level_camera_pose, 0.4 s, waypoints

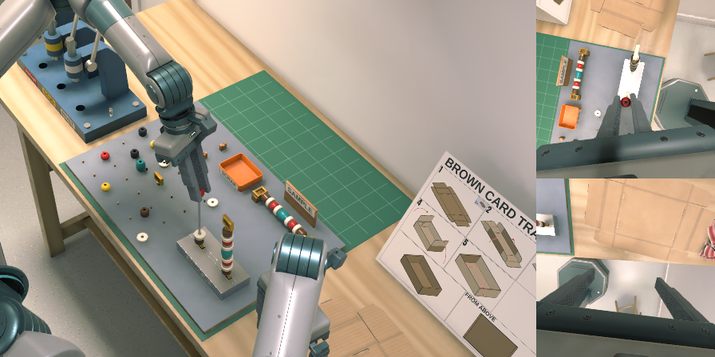R 97 1207 715, 0 100 0, 55 0 -84, 128. L -71 1262 1118, 22 97 -14, -53 0 -85, 20. Base. Camera 1480, 4 74 68, 100 -5 0
R524802429500600500555500416128 L482815530522597486447500415020 B500500500

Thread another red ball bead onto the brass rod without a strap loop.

L482825530522597486447500415000
